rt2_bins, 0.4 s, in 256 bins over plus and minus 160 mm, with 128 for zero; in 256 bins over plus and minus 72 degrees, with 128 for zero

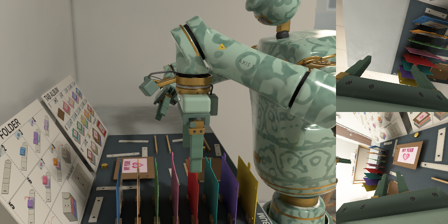R 471 -107 953, 26 78 -56, 43 -62 -66, 24. L 436 405 1021, 0 -1 -100, -1 -100 1, 110. Base. Camera 521 1000 1266, -6 -96 -26, -100 7 0

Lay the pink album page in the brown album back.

0 123 195 117 124 99 156 200 128 128 128 128 128 128 0 128 128 128
